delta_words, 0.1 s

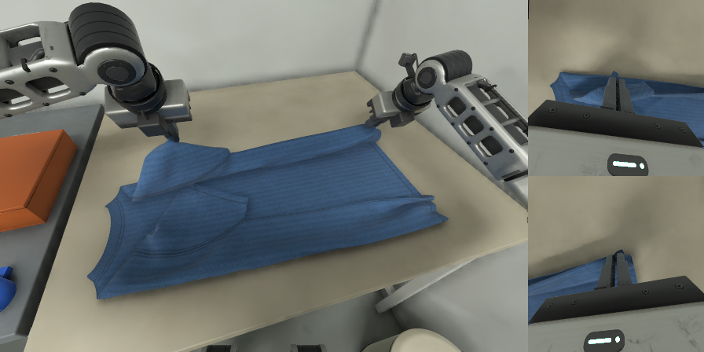R 283 351 501, -10 85 52, 98 0 20, 6. L -182 274 363, -8 88 47, 98 -1 19, 3. Base. Head 0 48. Camera 857, 0 74 67, 100 0 0

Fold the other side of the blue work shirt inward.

R left 4 up 8 away 12 tipnear 1 cw 1 open 1 L left 6 up 21 away 24 tipnear 1 cw 1 close 3 B500500500
